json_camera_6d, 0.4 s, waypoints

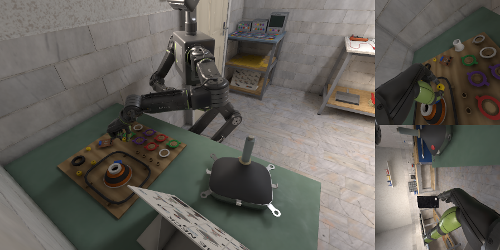R 107 -156 961, 92 -39 -10, 36 91 -21, 96, tips 15 -12 123, 21 106 124, 4 106 125, -13 107 122, -28 104 102. L -280 60 777, 2 79 62, 96 16 -24, 5, tips 15 -34 124, 15 -64 125, 7 -44 65, -10 -40 58, -21 -40 53. Base. Camera 650, -3 -78 -62
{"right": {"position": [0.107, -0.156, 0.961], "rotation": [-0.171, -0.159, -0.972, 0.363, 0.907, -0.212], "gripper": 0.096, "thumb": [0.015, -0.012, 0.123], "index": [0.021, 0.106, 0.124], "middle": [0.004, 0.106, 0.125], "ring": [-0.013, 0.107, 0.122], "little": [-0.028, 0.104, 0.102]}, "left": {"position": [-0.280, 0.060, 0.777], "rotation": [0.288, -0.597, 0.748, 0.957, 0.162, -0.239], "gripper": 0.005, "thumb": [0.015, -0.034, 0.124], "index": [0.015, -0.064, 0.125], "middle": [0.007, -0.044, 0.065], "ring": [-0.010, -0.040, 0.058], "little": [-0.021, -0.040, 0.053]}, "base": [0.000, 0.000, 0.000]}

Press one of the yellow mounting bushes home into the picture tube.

{"right": {"position": [0.108, -0.156, 0.961], "rotation": [-0.171, -0.159, -0.972, 0.363, 0.907, -0.212], "gripper": 0.096, "thumb": [0.015, -0.012, 0.123], "index": [0.021, 0.106, 0.124], "middle": [0.004, 0.106, 0.125], "ring": [-0.013, 0.107, 0.122], "little": [-0.028, 0.104, 0.102]}, "left": {"position": [-0.163, 0.048, 0.756], "rotation": [0.408, -0.577, 0.708, 0.913, 0.236, -0.333], "gripper": 0.000, "thumb": [0.016, -0.047, 0.120], "index": [0.017, -0.050, 0.121], "middle": [0.007, -0.044, 0.063], "ring": [-0.010, -0.042, 0.056], "little": [-0.021, -0.041, 0.051]}, "base": [0.000, 0.000, 0.000]}
